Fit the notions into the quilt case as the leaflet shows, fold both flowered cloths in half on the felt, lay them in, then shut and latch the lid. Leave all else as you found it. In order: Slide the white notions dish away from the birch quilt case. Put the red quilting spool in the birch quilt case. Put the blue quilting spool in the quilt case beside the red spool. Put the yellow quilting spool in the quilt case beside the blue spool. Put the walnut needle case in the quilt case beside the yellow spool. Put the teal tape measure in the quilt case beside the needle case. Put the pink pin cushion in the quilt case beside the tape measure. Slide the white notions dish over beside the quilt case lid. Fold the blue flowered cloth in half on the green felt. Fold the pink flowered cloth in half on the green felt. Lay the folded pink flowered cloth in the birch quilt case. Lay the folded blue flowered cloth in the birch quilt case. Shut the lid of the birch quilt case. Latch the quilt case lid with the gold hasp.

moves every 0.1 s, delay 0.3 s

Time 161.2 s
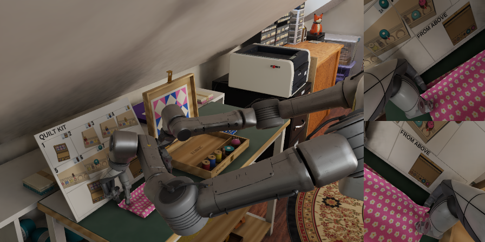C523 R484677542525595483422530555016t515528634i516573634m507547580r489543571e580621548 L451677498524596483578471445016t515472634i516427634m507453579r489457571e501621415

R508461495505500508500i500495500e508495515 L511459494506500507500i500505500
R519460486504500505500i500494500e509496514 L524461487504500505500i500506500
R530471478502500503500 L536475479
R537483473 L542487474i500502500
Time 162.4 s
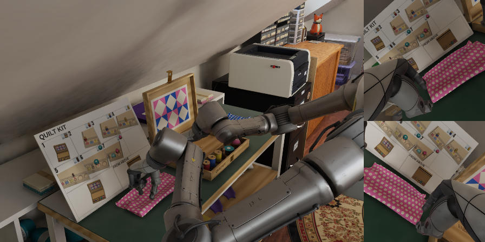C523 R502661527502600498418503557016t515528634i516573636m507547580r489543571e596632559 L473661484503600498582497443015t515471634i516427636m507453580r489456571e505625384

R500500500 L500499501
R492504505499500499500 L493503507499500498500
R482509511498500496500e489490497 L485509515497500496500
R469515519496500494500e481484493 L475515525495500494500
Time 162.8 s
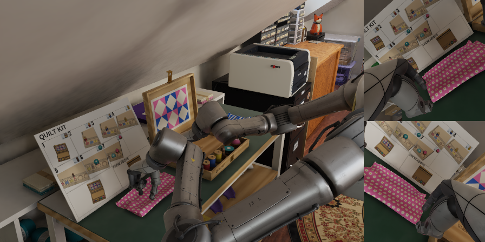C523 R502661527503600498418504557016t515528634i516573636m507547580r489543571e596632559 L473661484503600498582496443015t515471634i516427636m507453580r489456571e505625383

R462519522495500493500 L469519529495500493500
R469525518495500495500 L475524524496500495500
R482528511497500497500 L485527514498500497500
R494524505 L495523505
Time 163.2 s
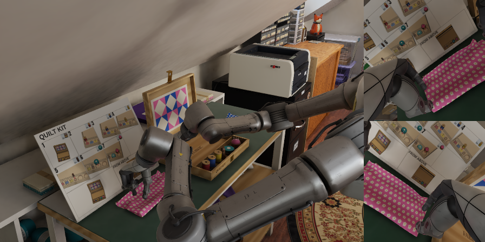C523 R493666532510599494419512557016t515528634i516573636m507547580r489543571e591628557 L465666492510599493581488443015t515471634i516427636m507453580r489456571e503625392

R500517501 L500516502
R506509501 L501509505
R510503501 L500503509
R512501501 L499500510e498497512
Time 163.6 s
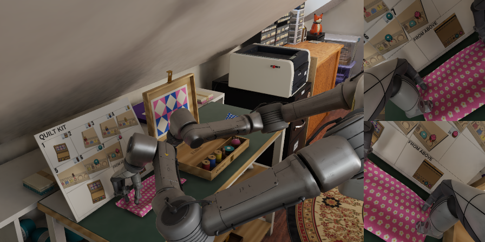C523 R486676537515598490419518556016t515528634i516573636m507547580r489543571e585626552 L459676497515598490581482444015t515471634i516427636m507453580r489456571e503626403

R510499501 L499498509
R507492500i500499499 L500489506
R505483499 L503479500i500499500
R508473495501500502500 L511471489501500503500
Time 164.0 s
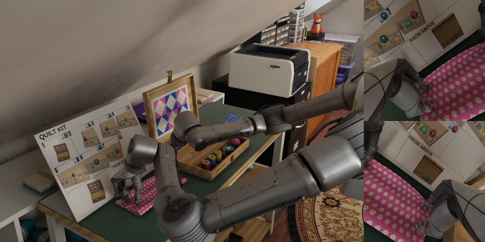C523 R489678537514599490419517556016t515528634i516573636m507547580r489543571e588629553 L458678500515598490581482444015t515471634i516429635m507453580r489456571e503627406

R515469490502500503500i500501500e504495510 L520470479503500505500
R524472483504500505500e510501511 L528473470504500506500
R529476479505500507500e513507509 L531478465504500506500
R526483481504500506500 L527485470503500505500
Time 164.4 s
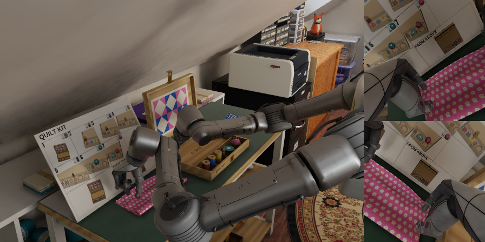C523 R491670536512599491419515557015t515528634i516572635m507547580r489543571e590629555 L461669498512599491581485443015t515471634i516427635m507453580r489456571e502624405

R519489487503500504500 L520490479502500503500
R510495494 L510495490501500501500
L504498497
hold
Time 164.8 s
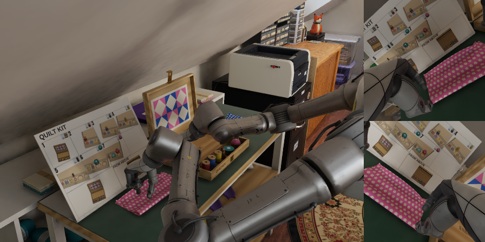C523 R501661528503600497418504557015t515529634i516573635m507547580r489543571e595631559 L471661486503600498582496443015t515471634i516427635m507453580r489456571e504625387

hold
hold
hold
R499510502500502500500 L497509505500502500500
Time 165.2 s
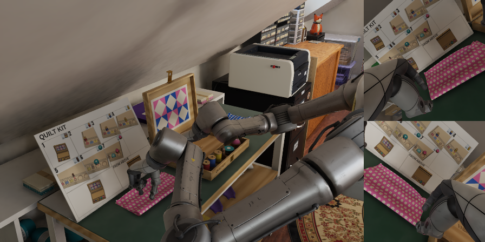C523 R502661527503600498418503557015t515529634i516573635m507547580r489543571e596631559 L473661484503600498582496443015t515471634i516427635m507453580r489456571e505625383

R498522505500504500500 L494520510500504500500
R497532506500504500500 L493531512500504500500
R498535506500503500500 L495535510500503501500
R500532503e506510495 L498531506500502501500e506512506
R501523500e504507497 L500523502e504508503
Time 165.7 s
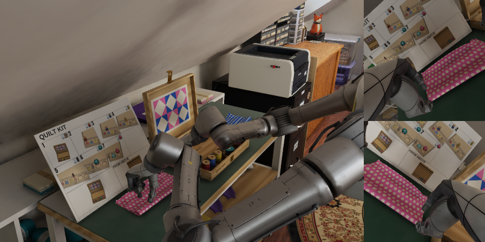C523 R502667528503600498420504560015t515529634i516573635m507547580r489543571e596633558 L471666487503600498580496440015t515471634i516427635m507453580r489456571e506627385

R502511500e502504498 L501512500
R502504500e501502499
Ri500500501
hold
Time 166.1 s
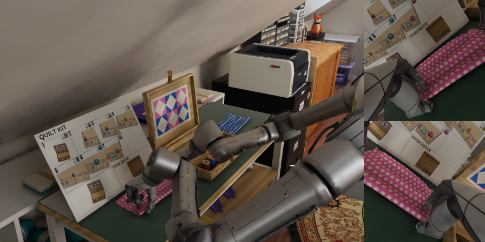C523 R501679529503600498421504562015t515529634i516573635m507547580r489543571e598638556 L469679489503600498579496438015t515471634i516427635m507453580r489456571e508631387

hold
R501502501t500502500i499499500 L501501501t500499500i500501500
R500502501t501505500i500496500 L500501501t501496500i500504500
Ri500495500
R501501501t501504500i501495500 Lt500497500i500504500
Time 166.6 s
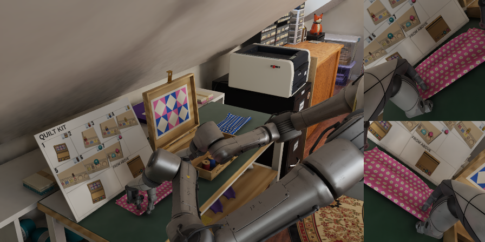C523 R501679529502600498421503561015t515529634i516572635m507547580r489543571e599638556 L469679489502600498579497438015t515471634i516427635m507453580r489456571e508632387

R501502501t501504500i501494500 L501501500t500497500i500504500
R500502501i501494500 L500501501i500505500
R500502501t501503500i501493499 L500501501t501497500i501505500
R500502501t501503500i501493499 L500501501t501497501i501506500
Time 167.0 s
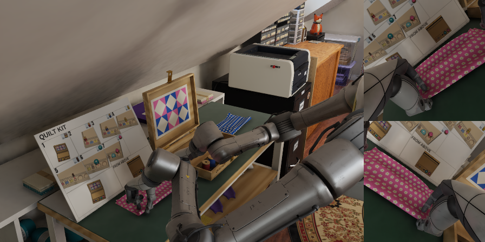C523 R500679530502600498421503561008t516534634i517569636m507547580r489543571e598638556 L469679489502600498579497438010t516467634i516430635m507453580r489456571e508632388

Rt501503500i501493499 Li501506500
Rt501503501 Lt501496500i501507499
Rt500503501i500497500 Lt501495500i501508500
Rt501504500i500498499 Lt501495500i501507500
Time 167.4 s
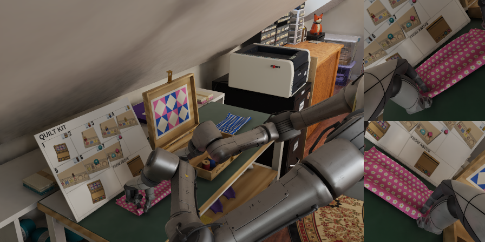C523 R499679531502600498421503562002t516538634i517564636m507547580r489543571e598637556 L468678490502600498579497438004t516464634i517435636m507453580r489456571e508632388

Rt501506499 Lt501495500i501508499
Rt501506500 L501501500t501495500i502510497
R502498500 L501497500t501495500i501505499
R502492500t500504500 L501491500t501494500
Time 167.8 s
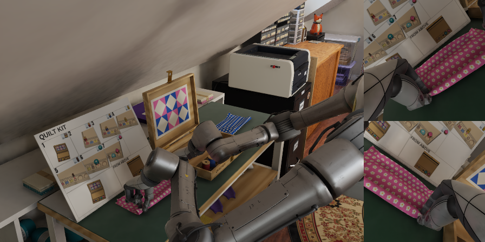C523 R499679530502600498421503562000t517542635i517564636m507547580r489543571e598637556 L468678490502600498579497438000t517458635i517440637m507453580r489456571e508632388

R499483502t501506498i501493498 L499482502t501485495i502516495m500500499r500500499
R496476504t502520491i503480492m500500497r500500498 L497476504t503472488i505530487m500500496r500500497
R496476504t504531484i506469485r500500497 L496476505t505462480i508540478
R497480503t504535481i507466482m500500496r500500497 L496481504t505461480m500500496r500500497
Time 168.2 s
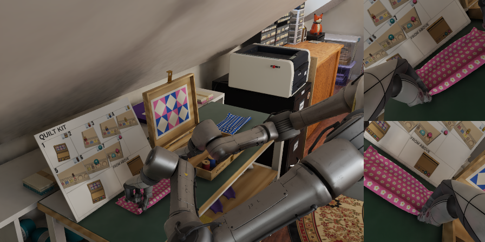C523 R499677530503600498421504561000t518547635i517563636m507547580r489543571e598637556 L468677490503600498579496438000t517457636i518440637m507453580r489456571e507631388

R498489502t504535481m500500497r500500497 L498488502t505461480m500500497r500500497
R500495501t504535481m500500497r500500497 Lt505461480m500500497r500500497
Rt504535481m500500497r500500497 Lt505461480m500500497r500500497
Rt504535481m500500497r500501497 Lt505461480m500500497r500499497
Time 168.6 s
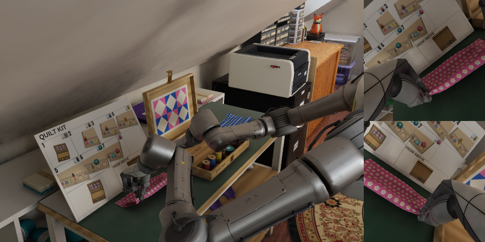C523 R497668532503600498421504562000t518547634i517562635m507547576r489543568e595633557 L466668492503600498579496438000t517457635i518442636m507453575r489456568e505627390

Rt504535481m500500497r500501497 Lt505461480m500500497r500499497
Rt504535481m500500497r500501497 Lt505461480m500500497r500499497
Rt504535481m500500497 Lt505461480m500499497r500499498
Rt504535481m500500497r500501498 Lt505461480r500499498
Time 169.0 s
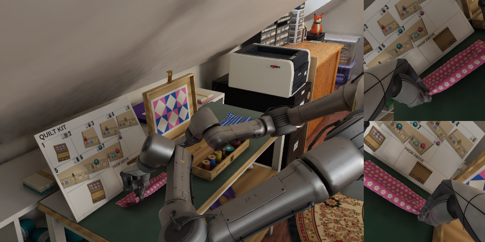C523 R497668532503600498421504561000t518547634i517562635m507547573r489544564e595633557 L466668492503600498579496438000t517457635i518442636m507453572r489456564e504627390

Rt504535481m500501497 Lt505461480r500498499
R501497501500500501500t504535481r500502499 L501497501t505461480m500499499
R499488504501500502500t504535481e498492505 L499488503501499502500t505461480
R496477508502499503500t504535481 L496476507502499503500t505461480
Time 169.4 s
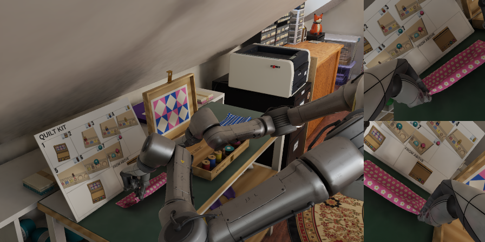C523 R497668532503600498421504561000t518547634i517562635m507548569r489545561e595633557 L466668492503600498579496438000t517457635i518442636m507452568r489454561e504627390

R494463512503498505500t504535481 L493463511504498505500t505461480
R493454516504497507500t504535481 L492454515505497506500t505462480
R493450520505497507500t504535481 L493451520505497507500t505462480
R496453526505498507500t504535481e501477519 L497453525505497508500t505461480e490485524
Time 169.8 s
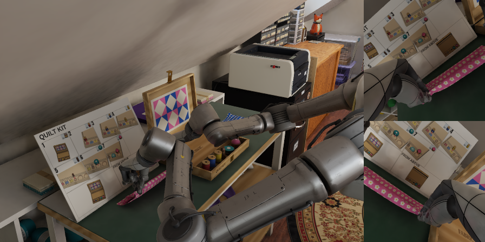C523 R496662534500600500421500561000t518547634i517562635m507549568r489547560e594630559 L464661494500600500579500439000t517457635i518442636m507451568r489453560e503625391

R504465536505498507500t504535481e513483524 L505465535504498507500t505461480
R513479545504499506500t504535481e525492528 L514478544504499506500t505461480
R520492551503500505500t504534481e533498528 L522490550503500505500t505461480
R522497552503500505500t504534481e537500527 L524497551503500505500t505461480
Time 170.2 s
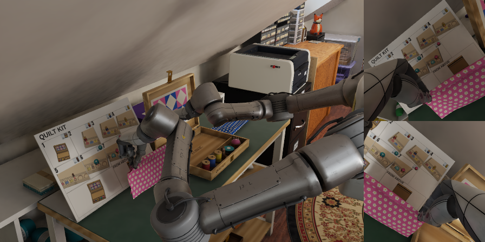C523 R493642544489599507419487557000t518547634i517562635m507549568r489547560e594622565 L461642503490599507581513443000t517457635i518443636m507451568r489453560e500620398

R523499551503500504500t504534481 L525499550503500505500t505461480
R523500550503500504500t504534482 L525500549503500505500t505461480
R523499550502500504500t504534482 L525499549503500504500t505461480
R523500551502500504500t504534482e538497519 L524500549503500504500t505461480e513500546
